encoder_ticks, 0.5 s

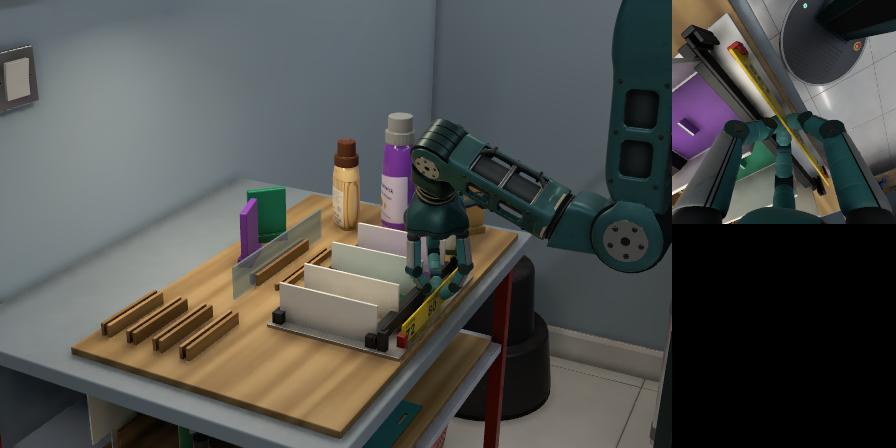R joints 32 -10 120 -33 -91 -128, 263 -186 905, -5 5 -100, 4 100 4, 0, tips 0 -7 150, 10 5 152, -6 3 151. Torso joints 787. Base. Camera 489 1038 1519, -6 -92 -38, -100 6 0
2417,1938,3417,1672,1007,589,0,0,-7,150,10,5,152,-6,3,151,787,0,0,2048

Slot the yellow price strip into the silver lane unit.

2417,1938,3417,1672,1007,589,24,0,-20,152,17,10,153,-19,11,152,787,0,0,2048
